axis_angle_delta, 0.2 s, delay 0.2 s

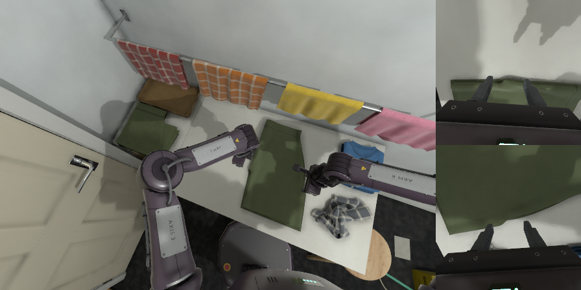R 417 -172 97, 0 1 -100, 94 -34 0, 59. L 516 110 127, 0 0 -100, 94 -34 0, 60. Base. Camera 289 128 988, 32 10 -94, 5 -99 -9

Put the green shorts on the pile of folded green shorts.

right position: 0.7 1.0 -1.1; rotation: -0.80 -0.59 0.06 0.4; gripper: 6.5
left position: -1.2 -4.0 -2.0; rotation: -0.09 0.98 -0.19 0.2; gripper: 6.5
base: 0.0 0.0 0.0
